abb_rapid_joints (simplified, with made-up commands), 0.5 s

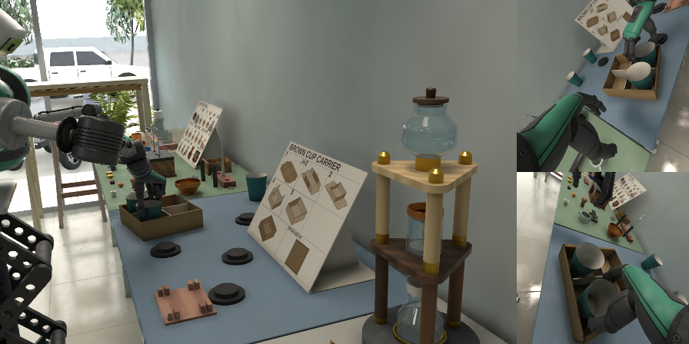R joints 84 34 -103 109 57 -41 31, 427 39 84, -1 1 -100, 54 84 0, 68, tips 15 5 124, 24 87 125, 6 88 125, -10 42 56, -22 42 51. L joints -27 64 28 127 76 -61 -12, 388 319 151, -1 -1 -100, -84 55 0, 62, tips 15 -8 125, 24 -85 125, 7 -85 125, -10 -40 66, -22 -39 59. Torso joints 267. Base. Camera 251 -1436 557, 33 91 -25, 94 -35 -4
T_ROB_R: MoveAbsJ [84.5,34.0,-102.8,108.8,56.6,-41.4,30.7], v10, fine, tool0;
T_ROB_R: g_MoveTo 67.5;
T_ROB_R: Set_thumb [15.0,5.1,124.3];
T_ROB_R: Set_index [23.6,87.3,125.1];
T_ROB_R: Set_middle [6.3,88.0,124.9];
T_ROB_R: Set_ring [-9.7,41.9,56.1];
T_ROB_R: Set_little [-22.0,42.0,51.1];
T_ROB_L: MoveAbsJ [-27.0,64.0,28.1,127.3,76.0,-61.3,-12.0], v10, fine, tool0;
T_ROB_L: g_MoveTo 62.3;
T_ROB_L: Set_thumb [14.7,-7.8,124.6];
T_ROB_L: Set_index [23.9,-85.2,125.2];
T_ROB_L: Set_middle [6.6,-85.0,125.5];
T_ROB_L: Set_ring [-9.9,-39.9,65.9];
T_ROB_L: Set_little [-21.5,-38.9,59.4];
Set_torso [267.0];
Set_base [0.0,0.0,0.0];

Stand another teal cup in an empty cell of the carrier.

T_ROB_R: MoveAbsJ [84.6,34.0,-102.7,109.0,56.7,-41.6,30.7], v10, fine, tool0;
T_ROB_R: g_MoveTo 73.9;
T_ROB_R: Set_thumb [14.9,1.9,124.1];
T_ROB_R: Set_index [23.9,89.8,125.0];
T_ROB_R: Set_middle [6.3,90.6,124.9];
T_ROB_R: Set_ring [-9.8,42.1,56.0];
T_ROB_R: Set_little [-21.7,42.0,51.0];
T_ROB_L: g_MoveTo 62.1;
T_ROB_L: Set_thumb [14.8,-7.6,124.7];
T_ROB_L: Set_index [23.8,-85.9,125.2];
T_ROB_L: Set_middle [6.7,-85.2,125.5];
T_ROB_L: Set_ring [-9.9,-39.8,65.8];
T_ROB_L: Set_little [-21.3,-38.8,59.4];
Set_base [0.2,0.0,0.0];
